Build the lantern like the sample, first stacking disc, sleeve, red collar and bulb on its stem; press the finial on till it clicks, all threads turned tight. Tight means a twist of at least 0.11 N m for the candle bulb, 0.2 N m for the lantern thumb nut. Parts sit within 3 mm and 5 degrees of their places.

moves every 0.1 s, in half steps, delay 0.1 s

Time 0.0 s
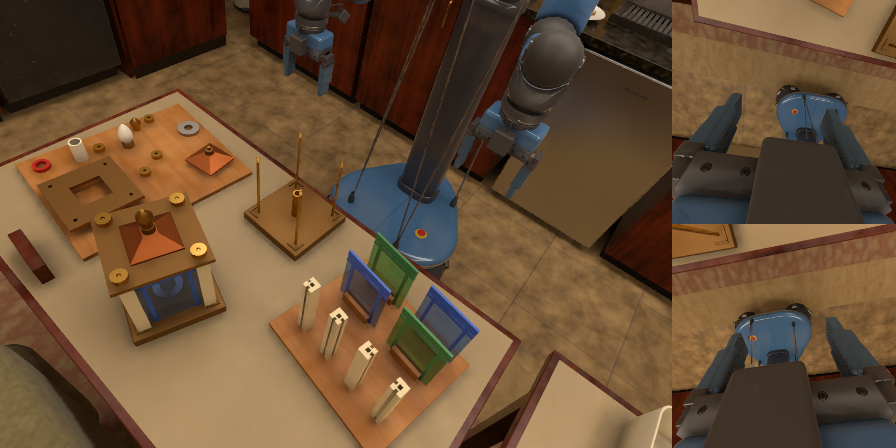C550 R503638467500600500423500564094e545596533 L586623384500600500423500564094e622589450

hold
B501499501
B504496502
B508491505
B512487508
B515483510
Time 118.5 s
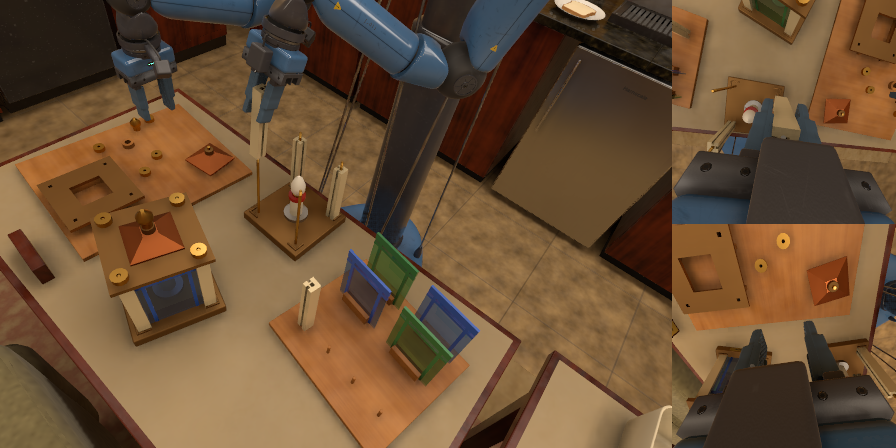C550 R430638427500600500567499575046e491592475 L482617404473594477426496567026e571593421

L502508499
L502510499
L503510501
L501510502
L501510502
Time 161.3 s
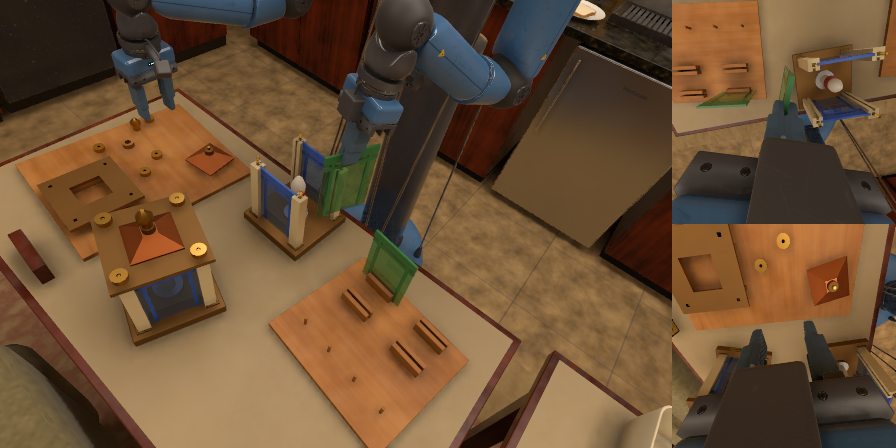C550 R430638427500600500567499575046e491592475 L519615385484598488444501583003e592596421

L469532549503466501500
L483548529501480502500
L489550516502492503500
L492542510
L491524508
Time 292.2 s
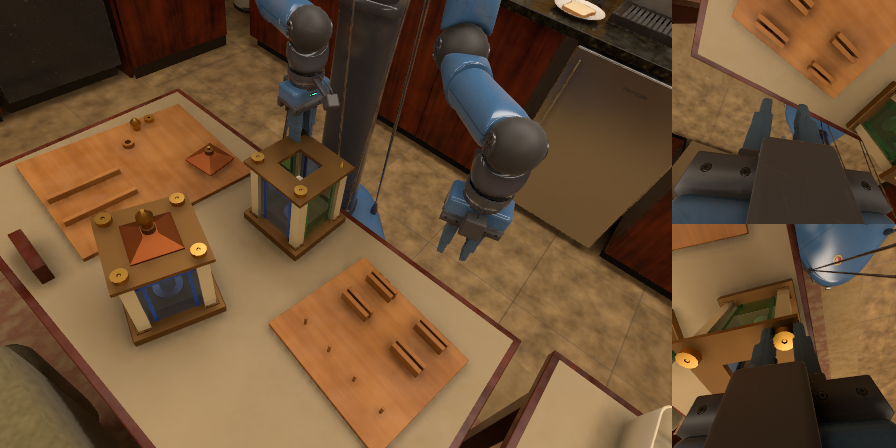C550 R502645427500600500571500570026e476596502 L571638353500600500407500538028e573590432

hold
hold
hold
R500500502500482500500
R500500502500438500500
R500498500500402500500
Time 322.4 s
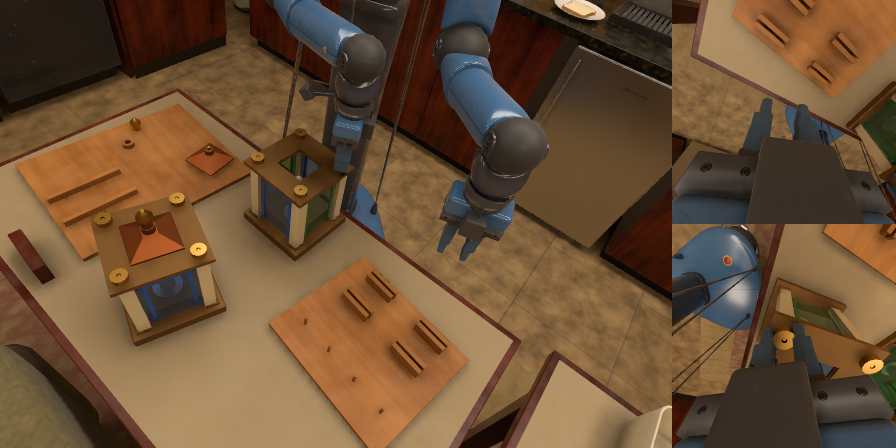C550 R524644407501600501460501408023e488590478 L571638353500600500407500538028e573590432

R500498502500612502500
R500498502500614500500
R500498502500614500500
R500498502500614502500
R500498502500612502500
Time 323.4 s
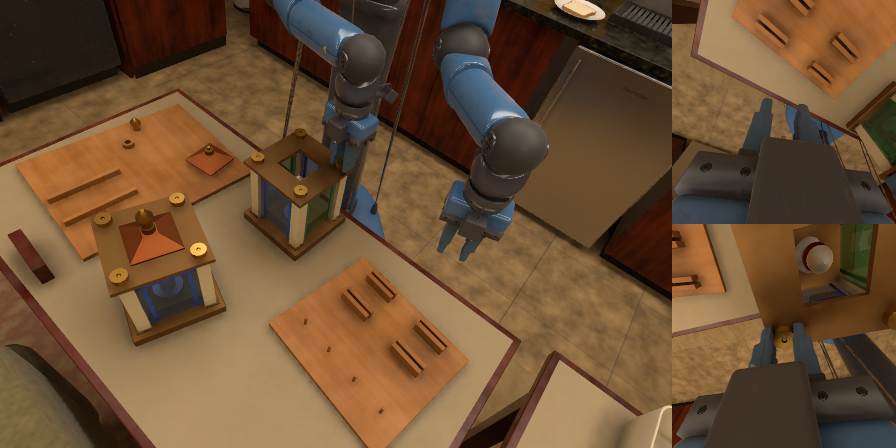C550 R524644407500600500444500583023e488590478 L571638353500600500407500538028e573590432

R500498502500612500500
R500498502502614500500
R500500502502614500500
R500500502500614502500
R500500502502588502500
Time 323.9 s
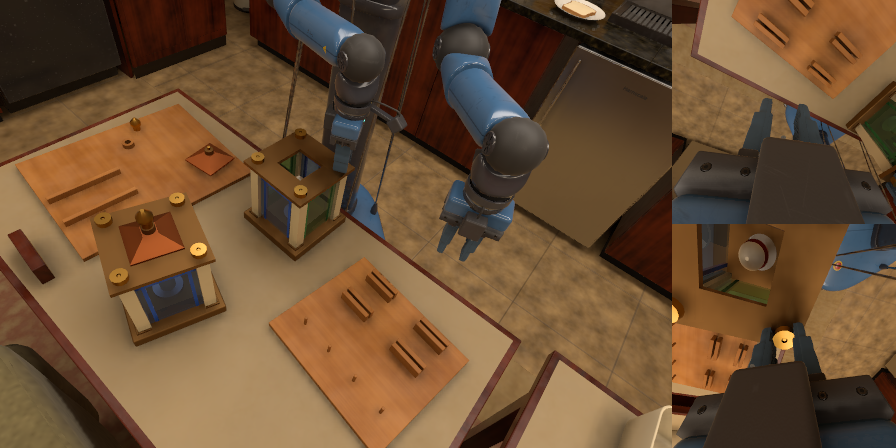C550 R524644407500600500546500589023e488590478 L571638353500600500407500538028e573590432

R500498502502542500500
hold
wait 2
R500498502500500500511
hold
hold
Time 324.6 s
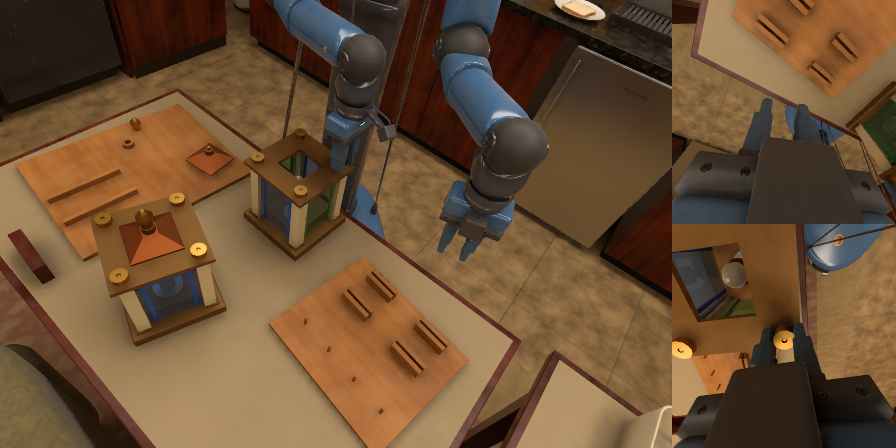C550 R524644407500600500562500578026e489590478 L571638353500600500407500538028e573590432

R500500500
R500500500500474500500
R500500500500428500500
R500500500500398500500
R500500500500388500500
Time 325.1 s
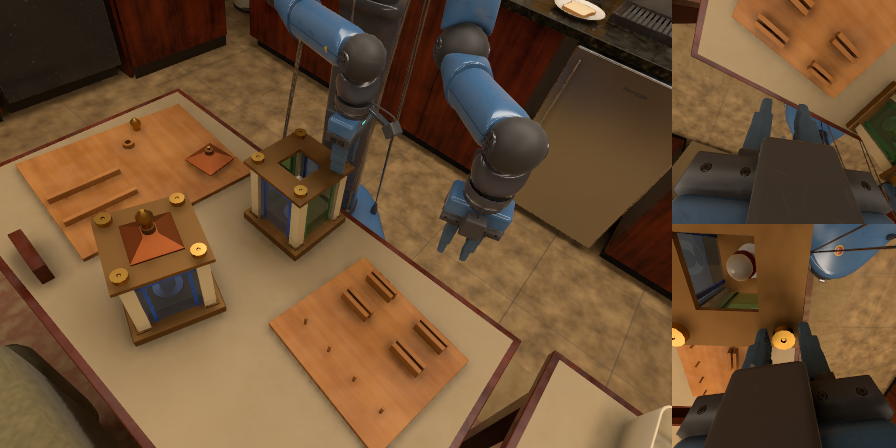C550 R524644407500600500531500595034e489590478 L571638353500600500407500538028e573590432

R500498500500386500500
R500498500500386500500
R500500500500388500500
R500500500502388500500
R498500500502386500500
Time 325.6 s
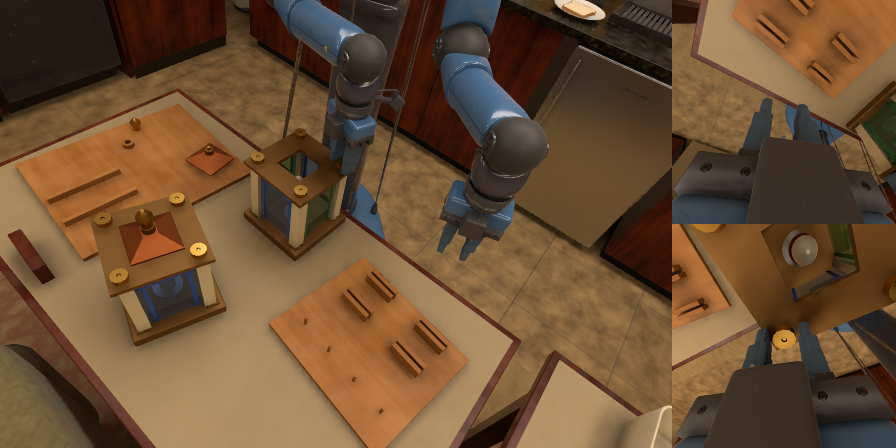C550 R524644407500600500431500573034e489590478 L571638353500600500407500538028e573590432

R500498500500388498500
R500500500500388498500
R500500500500388500500
R500498500500386500500
R500498502500386500500
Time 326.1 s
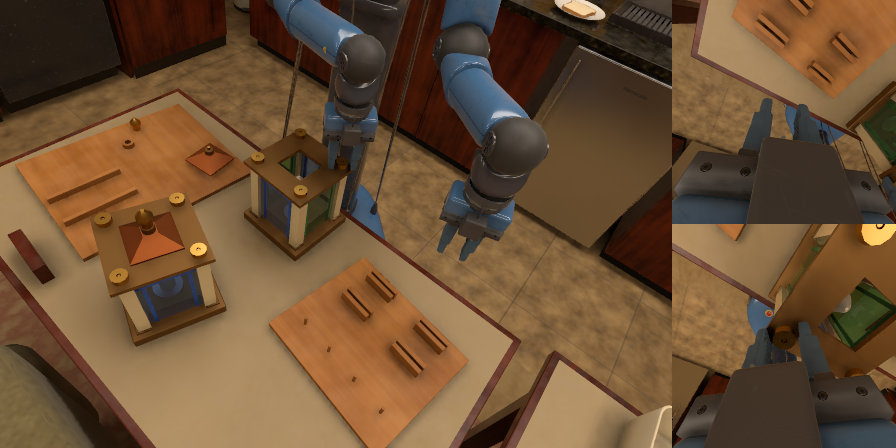C550 R524644407500600501403500475034e489590478 L571638353500600500407500538028e573590432

R500500500500388500500
R500500500500388500500
R500500500500388498500
R500500500500386498500
R500500500500386500500
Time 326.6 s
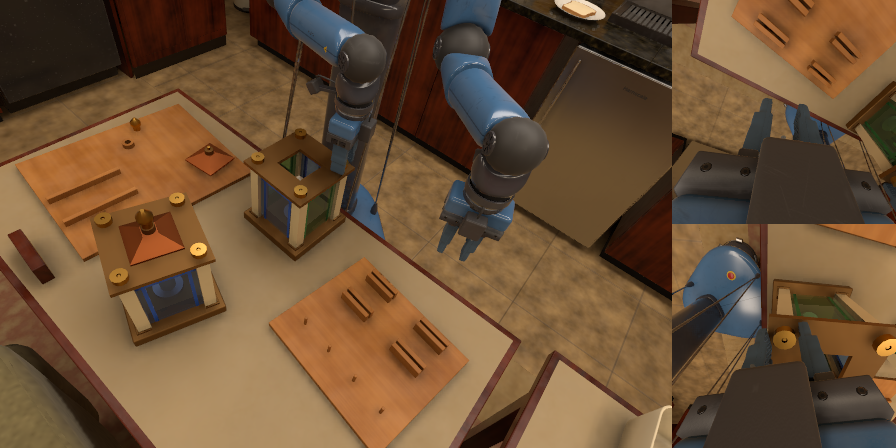C550 R524644407501600501476501403034e488590478 L571638353500600500407500538028e573590432

R500498500498388500500
R500498502498388500500
R500500502500386500500
R500500500500412500482
R498500500500458500500
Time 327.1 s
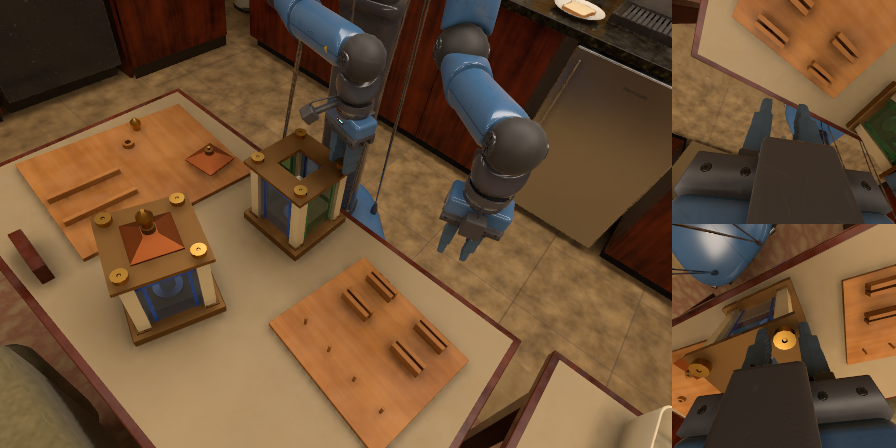C550 R524644407500600500576500435034e489590478 L571638353500600500407500538028e573590432

hold
R500498500
hold
hold
R500498500500524500492
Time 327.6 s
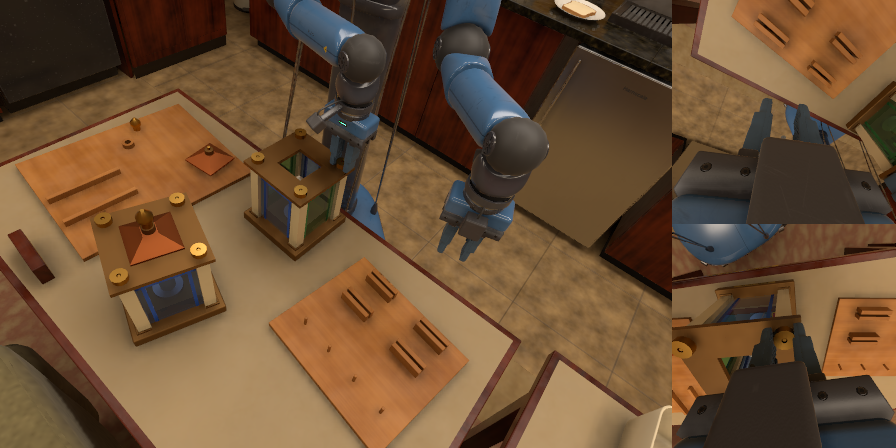C550 R524644407500600500579500438023e489590478 L571638353500600500407500538028e573590432

R500498500500568500500
R500498500500598500500
R500498500500608500500
R500498500500608500500
R500498500500608500500
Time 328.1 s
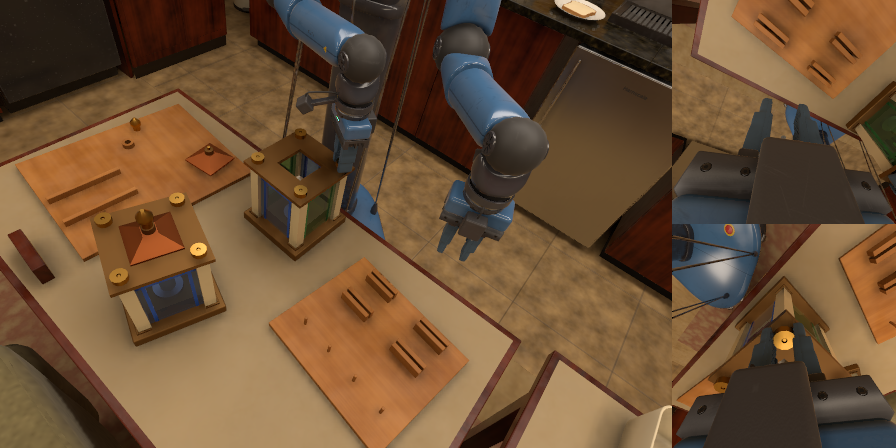C550 R524644407500600500506500400023e489590478 L571638353500600500407500538028e573590432

R498498500500608500500
R498498502500610500500
R498498502500610500500
R500498502500608500500
R500498502500608500500
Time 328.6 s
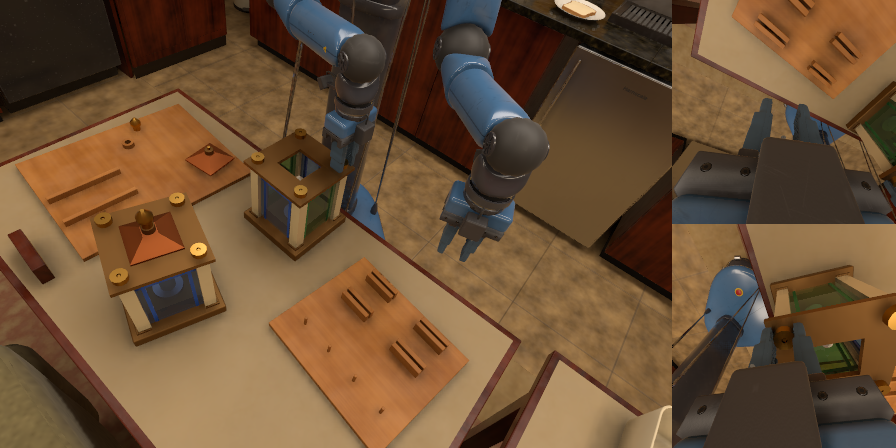C550 R524645407500600500418500443023e488591479 L571638353500600500407500538028e573590432

R500498502502608500500
R500498502502608500500
R500498502500610500500
R500498502500610500500
R500498502502608500500
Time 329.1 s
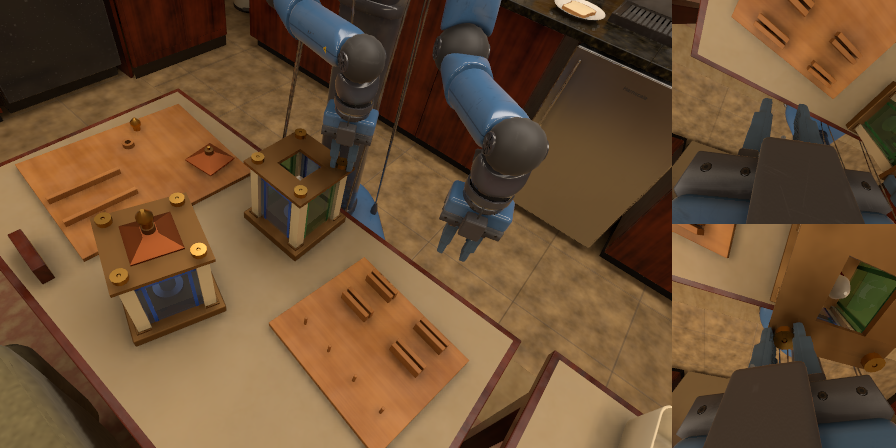C550 R524645407500600500409500542023e488590479 L571638353500600500407500538028e573590432

R500498502502608500500
R500498502500608500500
R500498502500608500500
R500498502500608500500
R500498502500608502500
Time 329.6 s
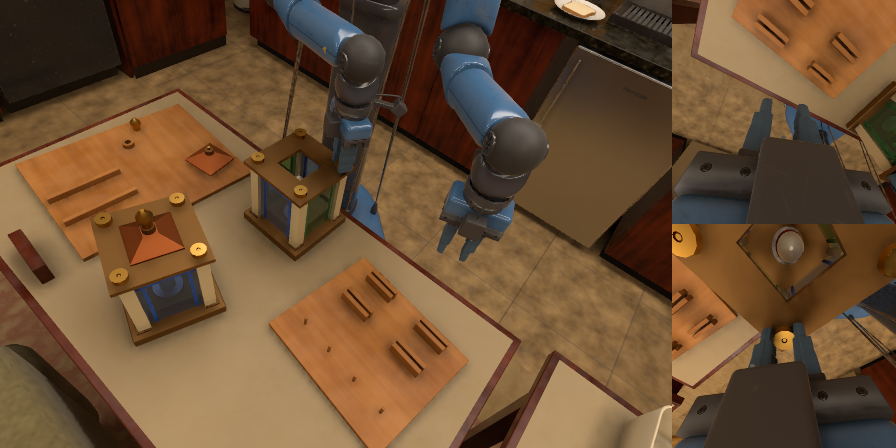C550 R524645407500600500499500600023e488591479 L571638353500600500407500538028e573590432

R500498502502608502500
R500498502502584500500
R500498502500544500500
hold
hold
